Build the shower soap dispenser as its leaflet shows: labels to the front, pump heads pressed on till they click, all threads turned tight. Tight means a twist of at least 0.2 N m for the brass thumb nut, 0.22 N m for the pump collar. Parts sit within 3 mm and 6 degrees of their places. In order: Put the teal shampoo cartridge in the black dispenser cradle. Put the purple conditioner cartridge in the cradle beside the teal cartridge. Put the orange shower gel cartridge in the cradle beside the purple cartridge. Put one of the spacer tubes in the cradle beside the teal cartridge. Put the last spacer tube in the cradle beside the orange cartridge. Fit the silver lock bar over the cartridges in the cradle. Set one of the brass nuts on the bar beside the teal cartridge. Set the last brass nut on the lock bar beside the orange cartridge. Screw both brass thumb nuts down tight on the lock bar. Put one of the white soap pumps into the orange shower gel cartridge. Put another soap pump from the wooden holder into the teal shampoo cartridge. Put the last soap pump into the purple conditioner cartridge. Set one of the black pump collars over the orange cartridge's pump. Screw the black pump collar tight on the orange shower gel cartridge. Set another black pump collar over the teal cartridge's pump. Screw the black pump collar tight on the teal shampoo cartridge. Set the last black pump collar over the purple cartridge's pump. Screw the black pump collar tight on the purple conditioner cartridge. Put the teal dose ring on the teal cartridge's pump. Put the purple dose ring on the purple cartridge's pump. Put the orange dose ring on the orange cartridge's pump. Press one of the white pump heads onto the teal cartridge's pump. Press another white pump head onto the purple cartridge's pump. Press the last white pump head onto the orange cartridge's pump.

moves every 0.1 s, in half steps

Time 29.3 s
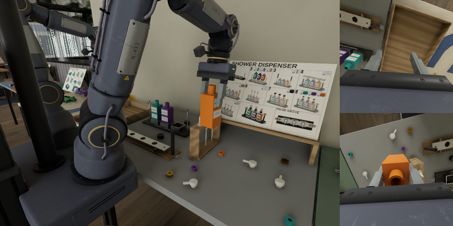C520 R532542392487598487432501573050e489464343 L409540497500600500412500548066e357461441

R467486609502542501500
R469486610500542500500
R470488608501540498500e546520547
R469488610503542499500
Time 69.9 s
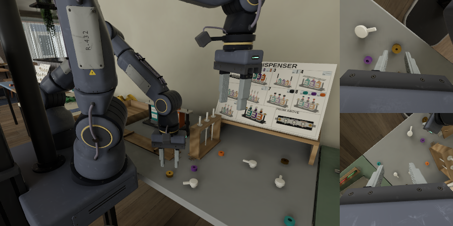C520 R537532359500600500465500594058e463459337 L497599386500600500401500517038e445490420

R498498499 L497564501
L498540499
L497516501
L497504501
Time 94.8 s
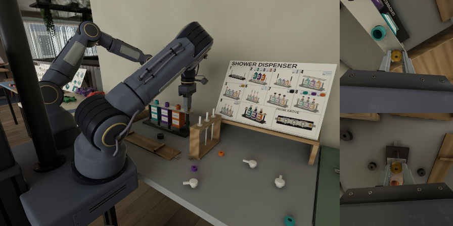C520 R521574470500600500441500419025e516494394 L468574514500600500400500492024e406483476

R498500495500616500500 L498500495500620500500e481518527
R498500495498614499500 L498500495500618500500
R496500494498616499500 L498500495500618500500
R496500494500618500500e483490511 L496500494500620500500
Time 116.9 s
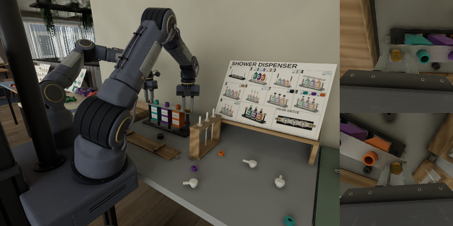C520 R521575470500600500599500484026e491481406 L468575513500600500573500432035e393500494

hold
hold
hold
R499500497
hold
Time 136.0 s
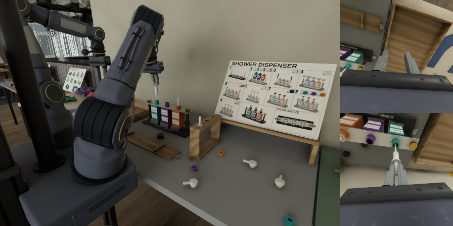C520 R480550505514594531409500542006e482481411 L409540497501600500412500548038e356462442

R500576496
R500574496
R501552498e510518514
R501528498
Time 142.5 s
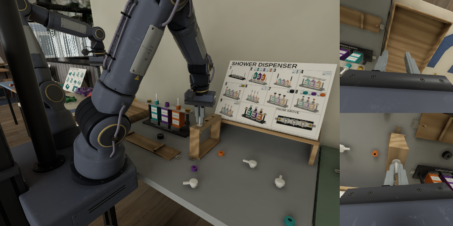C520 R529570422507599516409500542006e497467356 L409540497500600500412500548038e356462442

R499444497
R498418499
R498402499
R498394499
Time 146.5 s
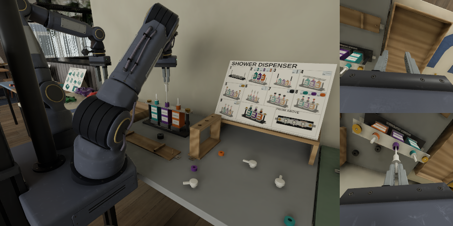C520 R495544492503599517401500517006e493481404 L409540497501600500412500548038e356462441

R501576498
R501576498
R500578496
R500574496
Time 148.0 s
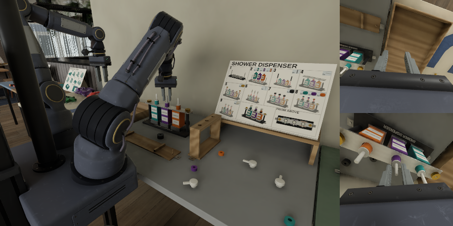C520 R495567492503598517401500517021e496486407 L409540497501600500412500548038e356462441

hold
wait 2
R501466498
R504436500500498500524
R523426507497488501500
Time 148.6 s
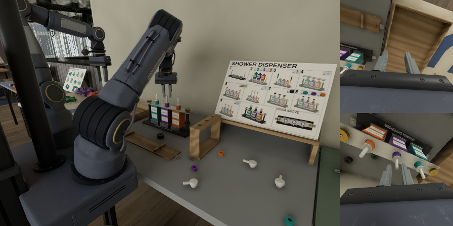C520 R495560492503598517401500516021e495484406 L409540497501600500412500548038e356462441

R546442513493476502500
R571480521491466501500
R583522523492462499500
R580554522492460499500
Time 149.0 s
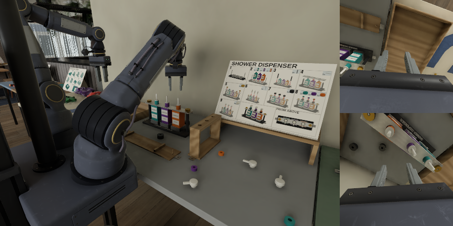C520 R509555497499599512400500493045e499493412 L409540497501600500412500548038e356462442

R566572517493462497500
R551584513493462497500
R538594508493462497500
R524596505493462495500
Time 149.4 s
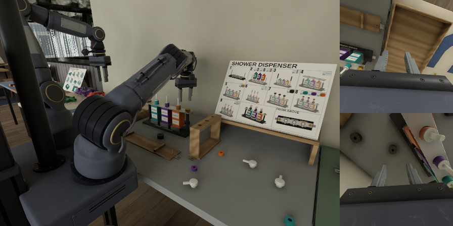C520 R521574500497600505407499464045e501511422 L409540497501600500412500548038e356462441

R516596502495464496500
R509580499495470496500
R504564495495476496500
R501532498499486497500
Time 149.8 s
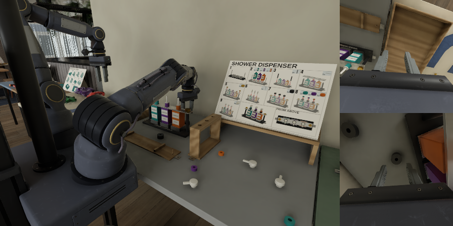C520 R523590501499600500416499445045e501522426 L409540497501600500412500548038e356462441

hold
hold
hold
R499534497
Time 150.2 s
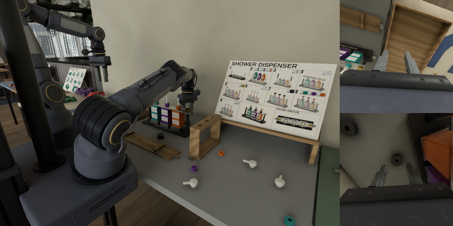C520 R523593501500600500419500442045e501523426 L409540497501600500412500548038e356462441

R497568497
R497566497
R499538497
R501516498
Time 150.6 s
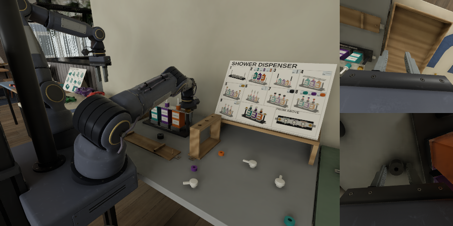C520 R523606501500600500419500442045e501529427 L409540497501600500412500548038e356462441

hold
R499498497
R499498497500500500476
hold
hold
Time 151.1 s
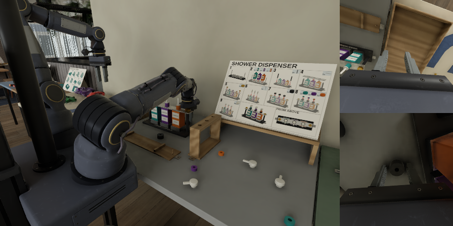C520 R523606501500600500419500442044e501530427 L409540497501600500412500548038e356462441

hold
hold
hold
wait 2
R500476496500498500500
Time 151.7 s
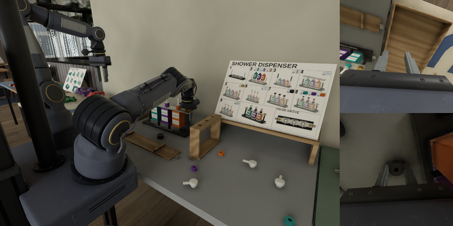C520 R523606501500600500419500442033e501530427 L409540497501600500412500548038e356462441

R500452496500490500500
R499430497500466500500
R497424497500444500500
R498416495500432500500e502468488
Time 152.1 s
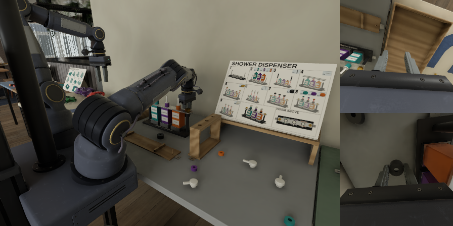C520 R523593501500600500435500424033e501522426 L409540497501600500412500548038e356462441

R497416490500428500500e503468486
R494414487500426500500
R489414483500426500500
R486418480500428500500
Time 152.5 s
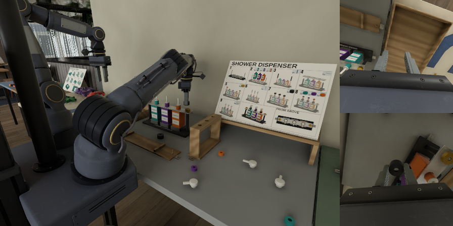C520 R521572498500600500491500400033e502513422 L409540497501600500412500548038e356462441

R485422473499426502500
R478430462499428502500
R470436450500426500500
R464448442500428500500
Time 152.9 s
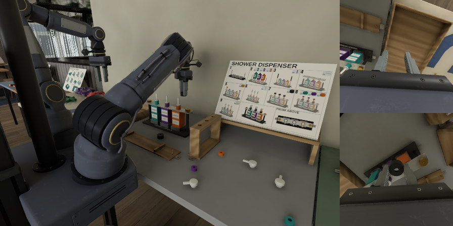C520 R517559491500600500539500408033e504500413 L409540497501600500412500548038e356462441

R463458439500430500500
R467468447499442502500
R475476458499456502500
R485488477499476502500
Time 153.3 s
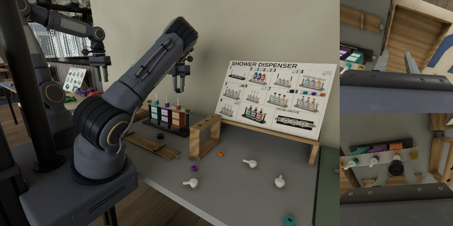C520 R510551480500600500576500435033e507490402 L409540497501600500412500548038e356462441

R495496492
R499498497
R501498498500500500500
hold
R499504497e508508501
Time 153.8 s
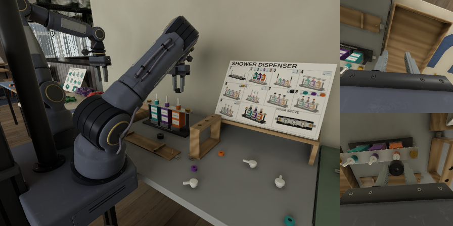C520 R510551479500600500577500436033e507490401 L409540497500600500412500548038e356462441

R499532497
R500560496
R500556496
R499532497
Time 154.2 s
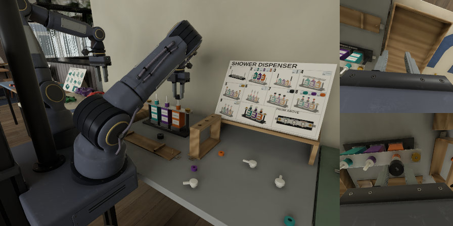C520 R509561479500600500577500436033e510493401 L409540497500600500412500548038e356462442

R499520497
R499514497
R501508496
hold
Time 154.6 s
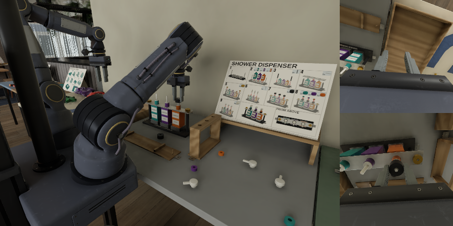C520 R509564479500600500577500436033e510494401 L409540497500600500412500548038e356462441

hold
R498498499
R498500499
R499512497
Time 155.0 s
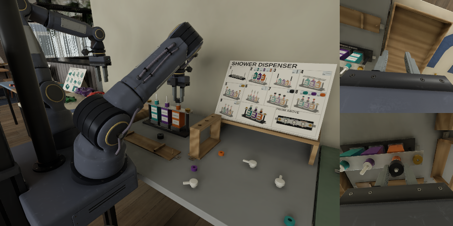C520 R509565479500600500577500436033e510494401 L409540497500600500412500548038e356462441

R499524497
R499526497
R499520497
R501510498
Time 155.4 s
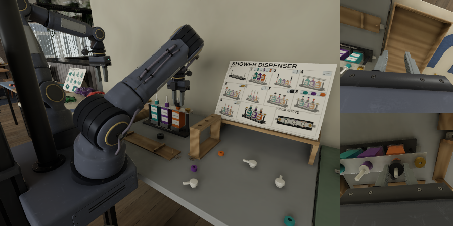C520 R509570479500600500577500436033e511496402 L409540497500600500412500548038e356462441

hold
hold
R499500497500548500500
R499502497500596500500
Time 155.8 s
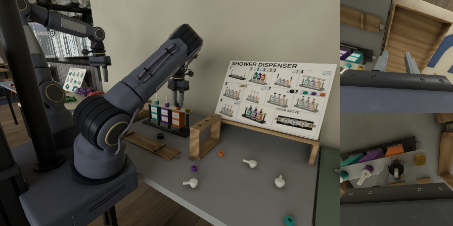C520 R509570479500600500568500426033e511495402 L409540497500600500412500548038e356461442

R499502497500612500500
R499502497500610500500
R500502496500616500500
R500502496500616500500
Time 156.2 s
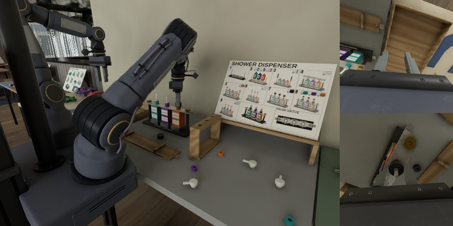C520 R509570479500600500479500402033e506491403 L409540497500600500412500548038e356462442

R500502496500616500500
R500502496500616500500e485490505
R500502496500614500500
R500502496500614500500
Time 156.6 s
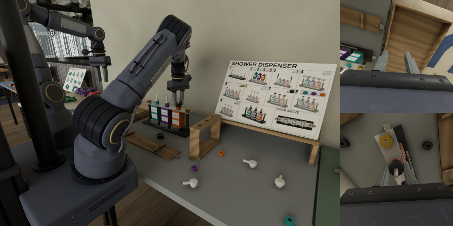C520 R509570480500600500412500453033e502488404 L409540497500600500412500548038e356461442

R500502496500612500500
R498502495500612500500
R498502495500614500500
R498502495500614500500
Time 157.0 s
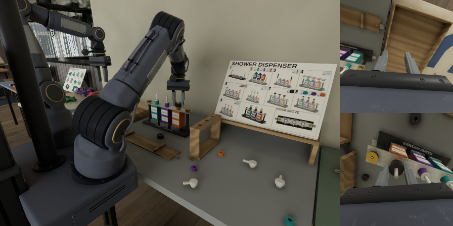C520 R510570480500600501407500536033e497485406 L409540497500600500412500548038e356461441

R498502495500614500500
R498502495500612500500
R498502495500612500500
R498502495499614502500
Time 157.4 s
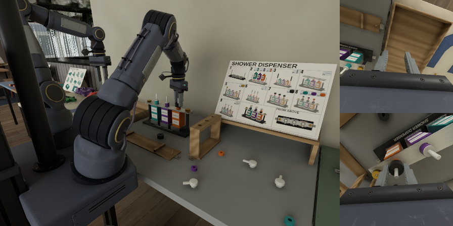C520 R510570479501600500466500594033e491483408 L409540497500600500412500548038e356461441

R498502495499612502500
R498502495500612500500
R497502497500616500500
R497502497499614502500
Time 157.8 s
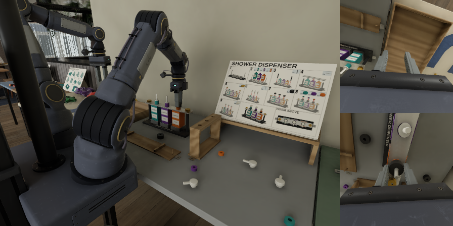C520 R510571479500600500549500587033e485482411 L409540497500600500412500548038e356461442

R497502497500612500500
R497500497500612500500e477502510
R497500497500614500500
R497500497500608500513
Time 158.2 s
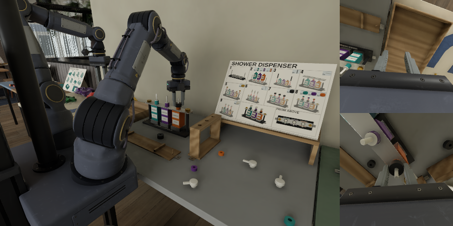C520 R510571479500600500595500531033e479482413 L409540497500600500412500548038e356462441

R499500497500588500500
R499500497500560500500
R499500497500530500500
hold
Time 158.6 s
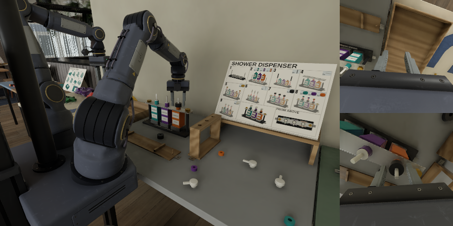C520 R509571479500600500599500483046e476482415 L409540497501600500412500548038e356462441

hold
R499498497500500500500
hold
R501498498
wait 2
R499498497500452500500
R499498497500404500500
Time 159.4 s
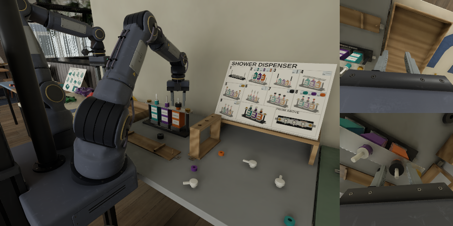C520 R509571479500600499600500497046e477482414 L409540497501600500412500548038e356462441

R501498496500388500500
R501500498502386501500
R501498498502386501500
R501498498500386500500
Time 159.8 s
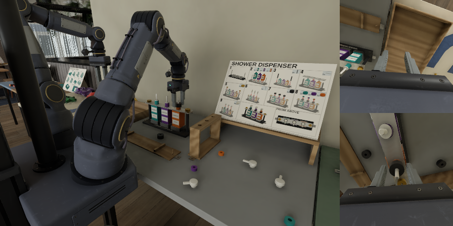C520 R510571479500600500569500573046e483482411 L409540497501600500412500548038e356462441

R499498497500386500500
R499498497500388500500
R500498496500386500500
R501500496500384500500
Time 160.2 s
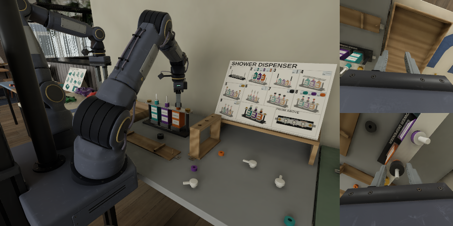C520 R509571479500600500490500599046e489483409 L409540497501600500412500548038e356462441

R501500498500386500500
R499498497500388500500
R499498497500388500500
R499498497500388500500
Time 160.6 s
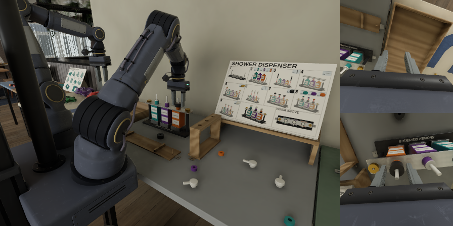C520 R509571479500600500418500557046e494484407 L409540497501600500412500548038e356462441

R499498497500386500500
R501498498500384500500
R501500498500386500500e530518494
R499500497500386500500
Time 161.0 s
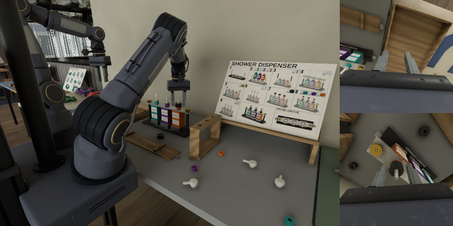C520 R510571479500600500401500486046e500487405 L409540497501600500412500548038e356462441

R499498497500386500500
R499498497500388500500
R501498498500388500500
R501500498500388500500
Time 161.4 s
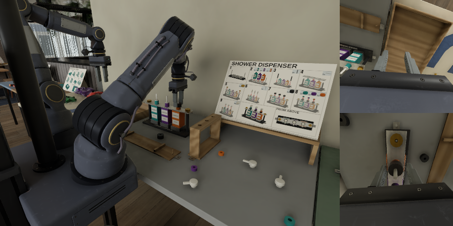C520 R509571479500600500445500416046e505490404 L409540497501600500412500548038e356462441

R498500499500384500500
R499498497502386501500
R499498497502388501500
R499498497500390500476
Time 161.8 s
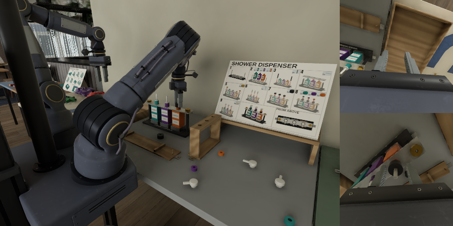C520 R509571479500600500539500408046e509494402 L409540497501600500412500548038e356462441

R501498498500414500500e518518498
R501498498500440500500
R501500498501468498500
hold
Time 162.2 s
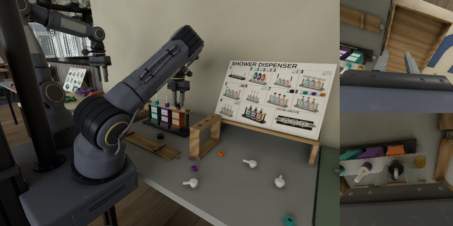C520 R509570479500600500577500436033e511496402 L409540497500600500412500548038e356461442

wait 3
R500500496500500500500
hold
hold
R500500496500548500500
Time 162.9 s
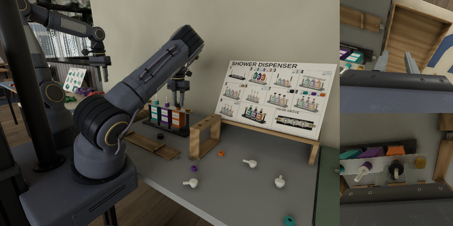C520 R509570479500600500577500436033e512496402 L409540497501600500412500548038e356461442

R500500496500596500500
R500500496500616500500
R500500496500616500500
R500500496500612500500
